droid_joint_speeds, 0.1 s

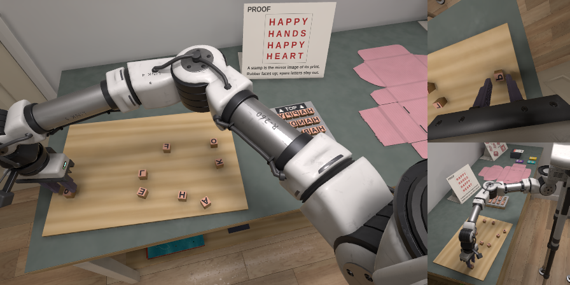R joints -19 91 -98 76 -87 82 -74, 575 509 53, -1 0 -100, 21 98 0, 31. Torso joints 663. Base. Camera 244 208 612, 55 -13 -83, -24 -97 0

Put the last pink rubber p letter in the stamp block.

[-0.01, -0.05, -0.04, 0.00, -0.04, -0.05, 0.02, 0.72, 0.000, 0.000, 0.000, 0.00]
